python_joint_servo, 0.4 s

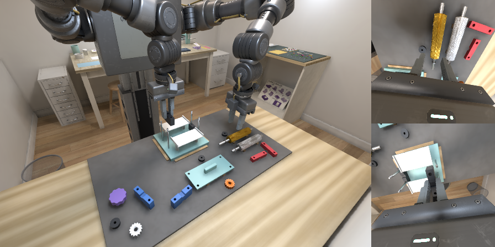R joints 111 3 -109 116 -65 11 20, 411 -36 165, 0 -1 -100, 4 -100 1, 15. L joints 106 25 -125 106 -59 7 74, 509 212 97, 0 0 -100, 100 -7 0, 40. Torso joints 769. Base. Camera 880 -238 497, -69 41 -59, 50 87 1
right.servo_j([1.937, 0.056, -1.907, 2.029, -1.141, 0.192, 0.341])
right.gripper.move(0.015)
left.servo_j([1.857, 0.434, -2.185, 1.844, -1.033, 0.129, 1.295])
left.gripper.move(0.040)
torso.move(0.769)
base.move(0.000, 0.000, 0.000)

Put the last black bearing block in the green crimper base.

right.servo_j([1.937, 0.057, -1.908, 2.029, -1.141, 0.192, 0.341])
right.gripper.move(0.000)
left.servo_j([1.834, 0.447, -2.191, 1.816, -1.027, 0.111, 1.362])
